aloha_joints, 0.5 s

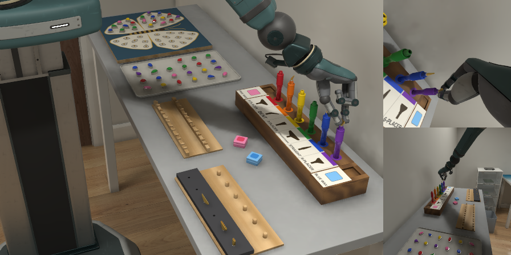R joints -58 66 72 -7 -36, 463 627 148, 46 6 -89, 7 99 10, 0, tips 15 36 124, 17 52 126, 7 44 63. Torso joints 776. Base. Camera 1246 5 747, -79 28 -55, 34 94 -1
[-1.009, 1.145, 1.255, -0.120, -0.632, 0.00, 0.015, 0.036, 0.124, 0.017, 0.052, 0.126, 0.007, 0.044, 0.063, 0.776, 0.000, 0.000, 0.000]

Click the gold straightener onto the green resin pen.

[-1.007, 1.127, 1.276, -0.123, -0.633, 0.08, 0.016, 0.031, 0.124, 0.015, 0.064, 0.126, 0.007, 0.044, 0.071, 0.776, 0.000, 0.000, 0.000]
